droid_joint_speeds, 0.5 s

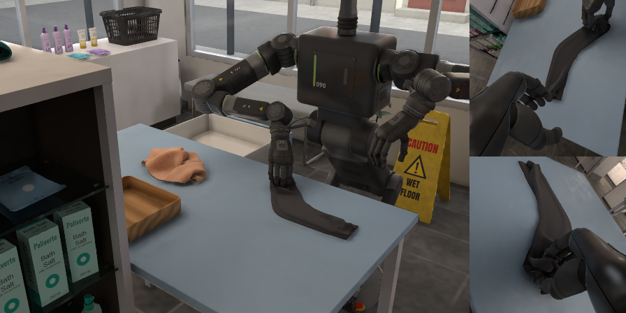R joints 60 35 -91 131 22 -71 62, 328 -8 816, 4 3 -100, 78 63 5, 18, tips 15 31 124, 21 64 125, 4 64 125, -12 62 121, -28 59 109. L joints 49 92 -38 129 100 -67 -8, 329 318 991, -10 10 -99, -70 70 14, 44, tips 15 -17 124, 21 -76 125, 4 -76 125, -13 -76 122, -27 -79 109. Torso joints 279. Base. Camera 1556 760 1557, -71 -57 -41, -62 78 0

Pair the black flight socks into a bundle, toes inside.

[0.00, 0.00, 0.00, 0.00, 0.00, 0.00, 0.00, 1.00, 0.001, 0.009, 0.001, 0.000, -0.013, 0.002, 0.000, -0.014, 0.000, 0.000, -0.013, 0.000, -0.001, -0.014, 0.000, 0.00, 0.00, 0.00, 0.00, 0.00, 0.00, 0.00, 0.54, 0.000, 0.000, 0.000, 0.000, 0.000, 0.000, 0.000, 0.000, 0.000, 0.000, 0.000, 0.000, 0.000, 0.000, 0.000, 0.000, 0.000, 0.000, 0.000]
